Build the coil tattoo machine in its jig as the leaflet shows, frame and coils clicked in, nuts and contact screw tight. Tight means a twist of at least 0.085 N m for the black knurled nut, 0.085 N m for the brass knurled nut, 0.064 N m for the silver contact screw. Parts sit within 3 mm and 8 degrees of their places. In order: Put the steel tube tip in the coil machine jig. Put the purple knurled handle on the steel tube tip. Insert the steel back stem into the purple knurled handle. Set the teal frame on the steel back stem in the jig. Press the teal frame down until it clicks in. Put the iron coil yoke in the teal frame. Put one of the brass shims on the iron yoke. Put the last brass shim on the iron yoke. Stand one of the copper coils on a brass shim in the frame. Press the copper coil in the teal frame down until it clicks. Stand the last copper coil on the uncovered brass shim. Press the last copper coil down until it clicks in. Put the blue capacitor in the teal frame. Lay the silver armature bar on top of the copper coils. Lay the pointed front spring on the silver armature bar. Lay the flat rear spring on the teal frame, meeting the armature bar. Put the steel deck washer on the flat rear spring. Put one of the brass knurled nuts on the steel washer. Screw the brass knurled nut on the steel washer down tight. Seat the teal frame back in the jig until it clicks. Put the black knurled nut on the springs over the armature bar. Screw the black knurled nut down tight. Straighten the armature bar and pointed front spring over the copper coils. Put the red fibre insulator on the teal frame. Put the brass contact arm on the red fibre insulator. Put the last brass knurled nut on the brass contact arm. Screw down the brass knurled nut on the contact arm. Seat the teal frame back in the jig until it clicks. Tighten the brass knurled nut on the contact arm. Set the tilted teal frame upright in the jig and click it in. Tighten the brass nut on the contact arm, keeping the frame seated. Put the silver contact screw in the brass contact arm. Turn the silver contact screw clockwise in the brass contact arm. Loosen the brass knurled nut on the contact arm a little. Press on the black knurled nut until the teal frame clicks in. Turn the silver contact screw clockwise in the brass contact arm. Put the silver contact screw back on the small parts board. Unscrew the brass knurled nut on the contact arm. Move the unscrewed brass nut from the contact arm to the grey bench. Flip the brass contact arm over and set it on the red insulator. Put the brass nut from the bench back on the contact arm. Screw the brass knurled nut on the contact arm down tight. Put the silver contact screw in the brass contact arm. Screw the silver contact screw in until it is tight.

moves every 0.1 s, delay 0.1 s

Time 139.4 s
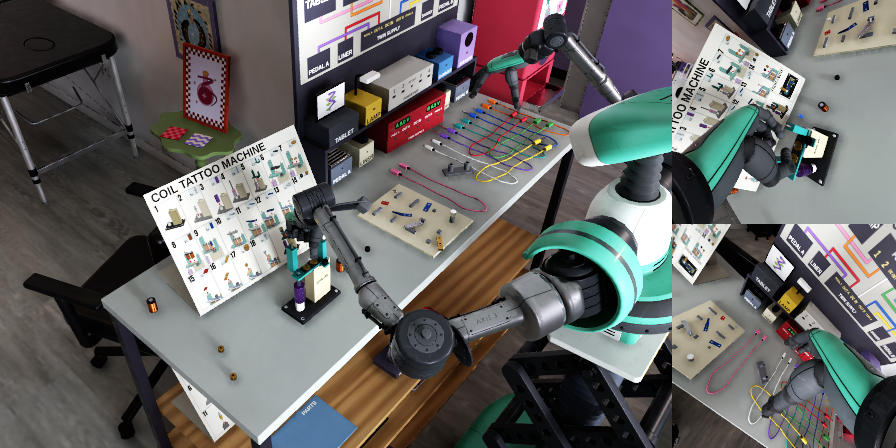C541 R597687595500600499415500552096t515488623i521606624m504606625r487607622l472604602e683693589 L484722491494599489516490402008t518469606i518436607m507457574r490460565l479461560e533695406

hold
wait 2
Lt500501501i500499502m499500501
Lt500508509i499491511m499499512
Lt501520517i501476518m498487534
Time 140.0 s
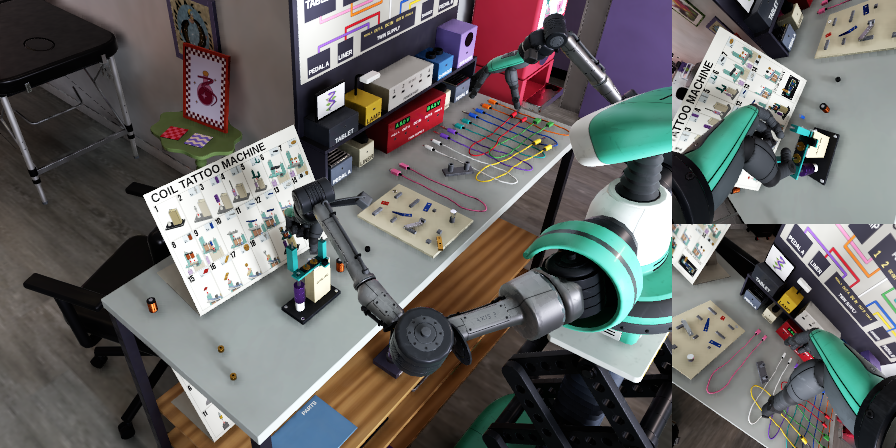C541 R597687595500600499415500552096t515488623i521606624m504606625r487607622l472604602e683693589 L484720491494599488516489402009t518470607i518435609m506457575r490460566l479461560e532694407

Lt499533516i504465514m498458547
Lt498533508i504469504m501446537
Li505484499m502452516
Lt498511498i504494498m502473502
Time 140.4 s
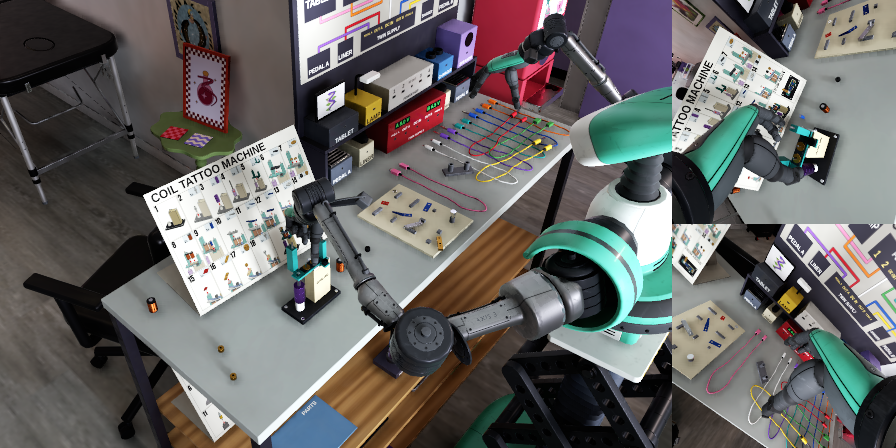C541 R597687595500600499415500552096t515488623i521606624m504606625r487607622l472604602e683693589 L484720491494599488516489402076t517501625i520400626m504421623r490460566l479461560e532694407

hold
hold
Li500497499
L499498503500498500500t500495501i500503500m500506500
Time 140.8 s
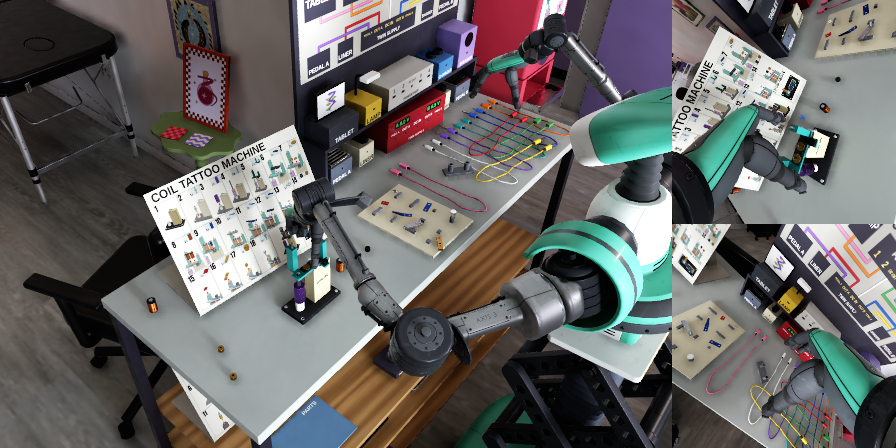C541 R597687595500600499415500552096t515488623i521606624m504606625r487607622l472604602e683693589 L484720491494599488516489402096t515512623i524398625m506394625r490460566l479461560e532694407

L496494508501494500500t500489501i500509500m500511500
L492489514502489500500t500488501i500509500m500512500
L489485519503485500500t500487500i500506499m500512500
L488483522504483500500t500488500i500507499m500512500
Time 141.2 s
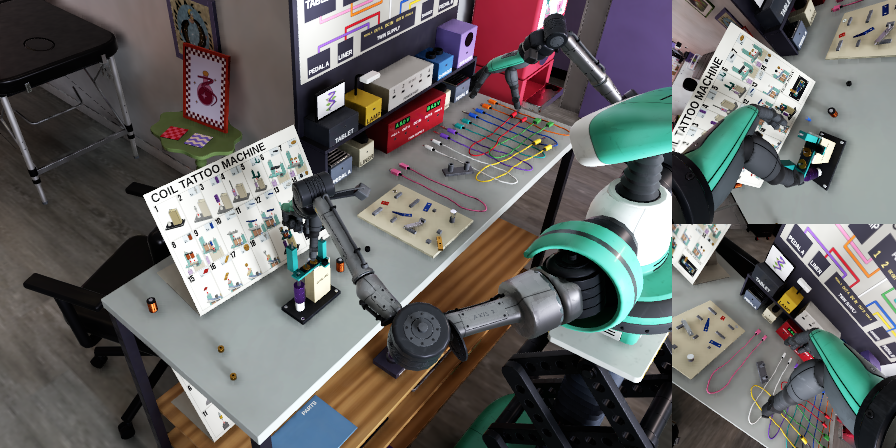C541 R597687595500600499415500552096t515488623i521606624m504606625r487607622l472604602e683693589 L482718495496599490526491404079t515500624i523408626m506406625r490460566l479461560e531694409

L488482524505481501500t500487500i500510500m500512500e494493518
L487481524505481501500t500487500i500510500m500512500
L487480524504481501500t500489500i500511500m500512500
L487481525504481500500t500490500i500511500m500511500
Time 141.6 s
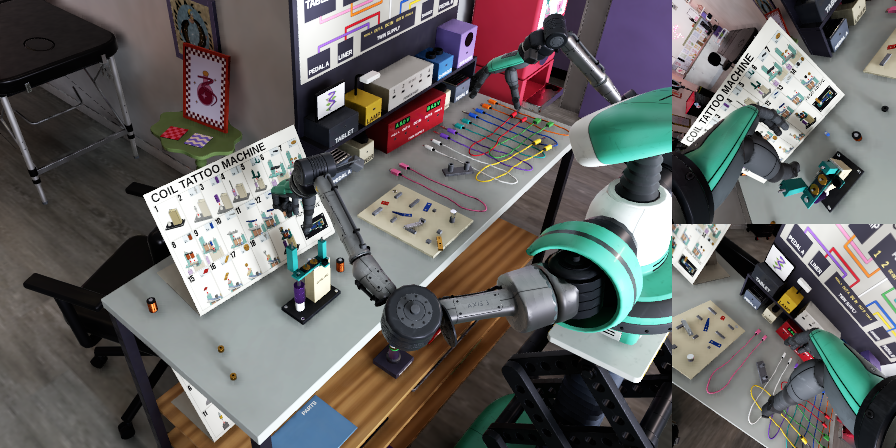C541 R597687595500600499415500552096t515488623i521606624m504606625r487607622l472604602e682693589 L476710504497600495550497414050t515485624i523418626m506421625r490460566l479461560e529692417

L487482525504481500500t500493500i500507500m500505500
L488483523504482501500t500498500i500506500m500504500
L489484520504484501500t500501500i500502500m500501500
L492488514503488501500t500497499i500504499m500504499r500500499l500500499
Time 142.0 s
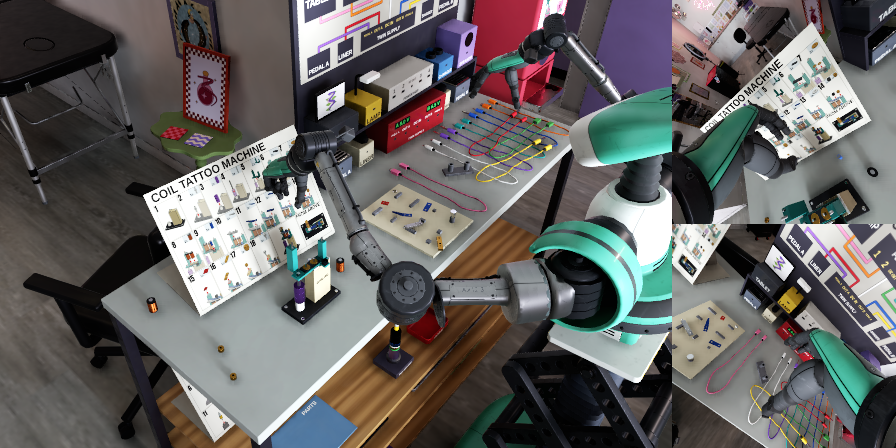C541 R597687595500600499415500552096t515488623i521606624m504606625r487607622l472604602e682693589 L471703514498600500571501429034t515478624i523428626m506429625r490460566l479461560e527689429

L496494507t500499500i500501500m500501500r500500501l501500500
Lt500497500i500503500m500502500r499500500
Lt500500501i501500500m500499500r500500501
Li501500500m500499500
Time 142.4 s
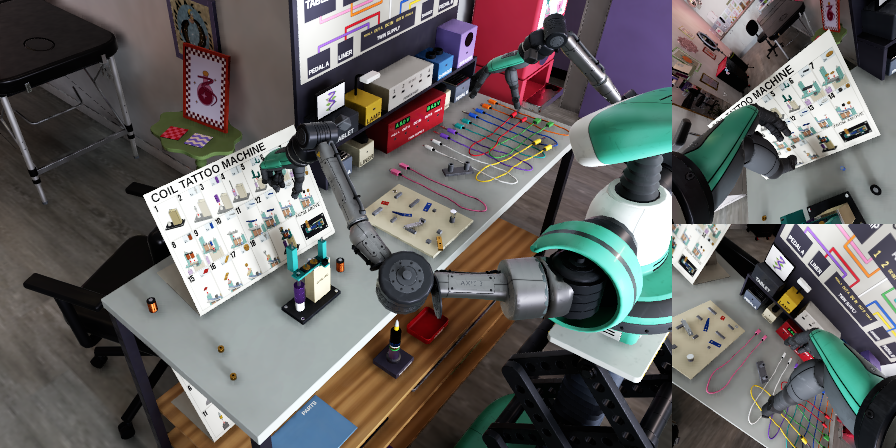C541 R597687595500600499415500552096t515488623i521606624m504606625r487607622l472604602e682693589 L470701517497600501576503435030t515476624i524431626m506431625r490460566l479461560e527687433

Li500499500
B502506500
Lt500500499 B504516500
B508528499
B511539499
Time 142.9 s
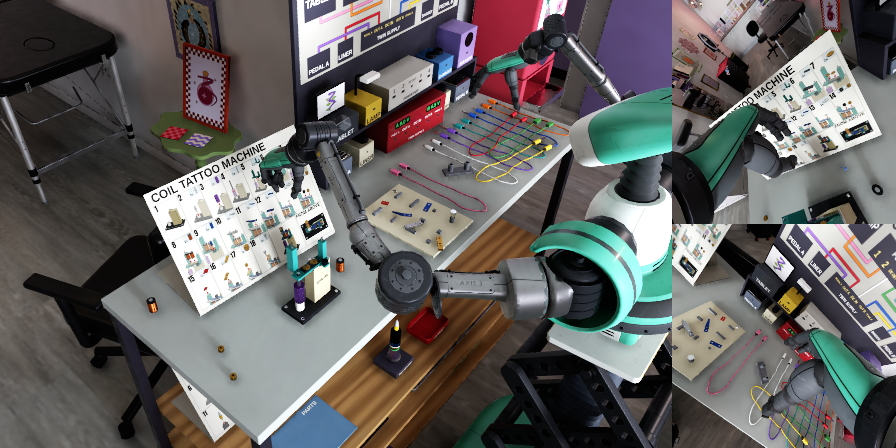C541 R596688595499600499415500552096t515488623i521606624m504606625r487607622l472604602e680693588 L469700517497600501576503435031t515476625i524430626m506430625r490460566l479461560e525687432

B514549499
B515557499
B517563498
B518567498
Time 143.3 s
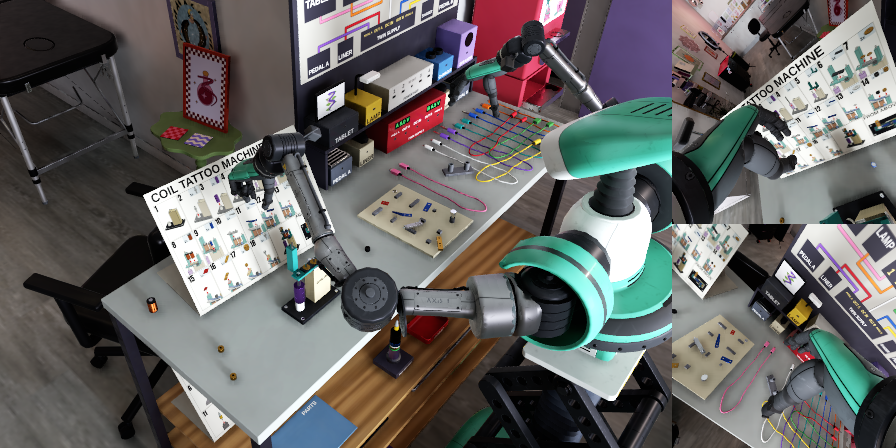C541 R579687583500600499415500553096t515488623i521606624m504606625r487607622l472604602e665693577 L452701506497600501576503435031t515476624i524430626m506430625r490460566l479461560e509687421

B519568498
B519567499
B518564499
B516558499
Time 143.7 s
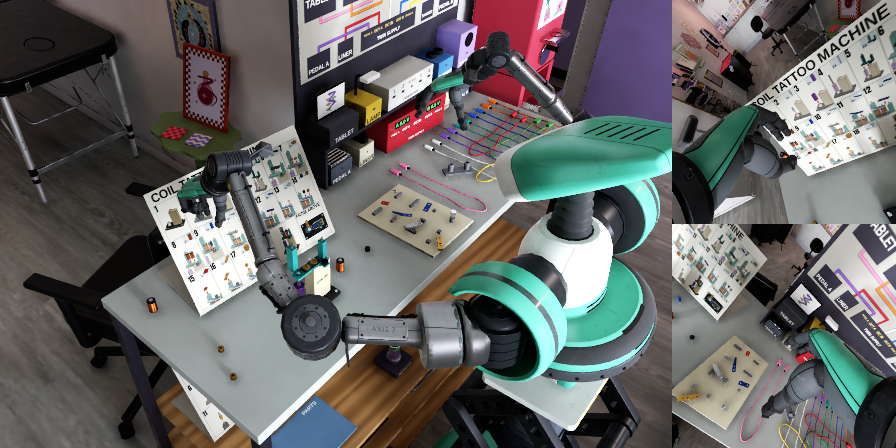C541 R556687568500600499415500553096t515488623i521606624m504606625r487607622l472604602e642693561 L428701491497600501575503434031t515476624i524430626m506430625r490460566l479461560e485687407

B514551499
B511541499
B508530499
B505518500
